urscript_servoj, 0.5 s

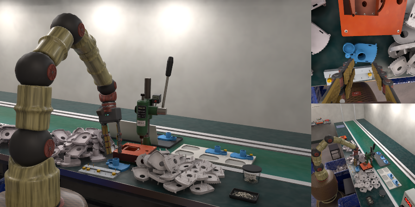R joints -10 8 38 85 -14 61 12, 544 35 89, -16 -24 -96, 13 -97 22, 44. Torso joints 71. Base. Camera -725 -763 596, 89 42 -20, 43 -90 3
servoj([-0.1774, 0.1479, 0.6580, 1.4824, -0.2362, 1.0652, 0.2038])
rq_move(171)
set_torso([0.071])
set_base([0.000, 0.000, 0.0000])

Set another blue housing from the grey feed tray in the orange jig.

servoj([-0.0699, 0.2280, 0.5999, 1.4338, -0.0552, 1.1581, -0.6524])
set_base([0.000, 0.000, 0.0001])
